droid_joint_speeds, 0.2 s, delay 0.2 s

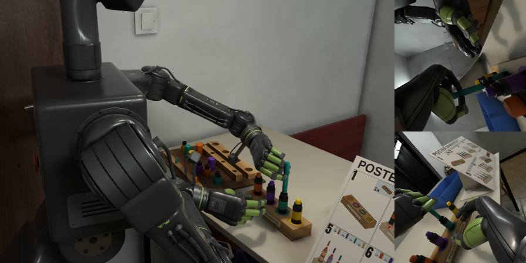R joints 31 -7 -85 85 132 109 -10, 441 87 846, 92 26 -28, 27 -96 -1, 32, tips 15 23 124, 23 70 126, 6 71 126, -10 40 66, -21 39 60. L joints 77 46 -100 83 -8 45 2, 534 76 907, 62 -69 -36, 73 68 -6, 4, tips 17 -31 106, 19 -55 108, 6 -45 64, -10 -43 58, -21 -42 52. Torso joints 391. Base. Camera -63 -747 1405, 35 87 -36, 93 -37 2

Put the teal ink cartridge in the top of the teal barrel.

[0.00, 0.00, 0.00, 0.00, 0.00, 0.00, 0.00, 0.66, 0.000, 0.000, 0.000, 0.000, 0.000, 0.000, 0.000, 0.000, 0.000, 0.000, 0.000, 0.000, 0.000, 0.000, 0.000, -0.04, -0.03, 0.01, -0.06, 0.00, 0.02, -0.03, 0.99, 0.000, 0.000, 0.000, 0.000, 0.000, 0.000, 0.000, 0.000, 0.000, 0.000, 0.000, 0.000, 0.000, 0.000, 0.000, 0.000, 0.000, 0.000, 0.00]
